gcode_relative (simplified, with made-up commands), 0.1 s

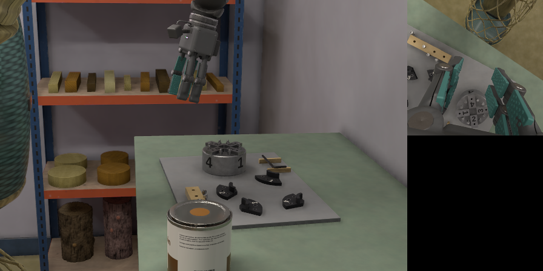R 539 10 228, -26 -5 -96, -19 98 0, 47. Base. Camera 300 -1291 517, 21 94 -29, 98 -21 2

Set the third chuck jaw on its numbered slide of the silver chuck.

G91 G1 X7.9 Y-16.2 Z-9.8 A0.0 B0.9 C-9.5 S40.8
